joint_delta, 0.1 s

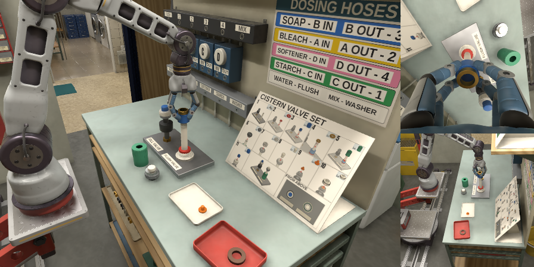R joints 6 14 105 0 61 -163, 777 -55 206, 0 0 -100, -92 40 0, 20, tips 19 -17 146, 18 19 146, -18 18 146, -18 -18 146. Torso joints 386. Camera 350 -830 621, 47 73 -49, 84 -54 0

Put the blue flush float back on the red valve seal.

R499504502500494501485t499516493i500477490m500477490r500523490
